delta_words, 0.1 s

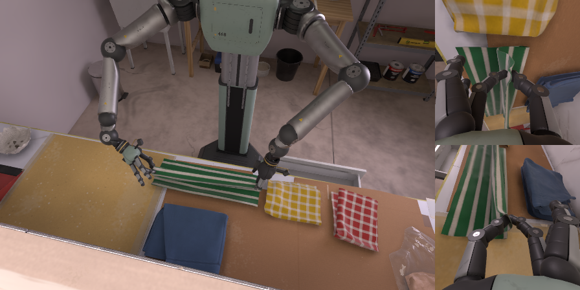R -282 1024 647, 76 52 -38, -18 -40 -90, 0, tips 0 -5 144, 23 78 145, 0 7 148, -23 87 141. L 179 1042 581, -25 96 -15, -21 -21 -96, 0, tips 0 10 146, 23 -78 145, 0 -6 148, -23 -78 145. Base. Camera 1979, 0 79 61, 100 -1 0

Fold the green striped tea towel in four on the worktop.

R right 1 down 6 away 5 tipaway 0 open 1t500523486i500500500m500461473r500501499 L right 2 down 3 away 6 tipaway 1 open 1t500473484i500500500m500539473r500500500 B500500500
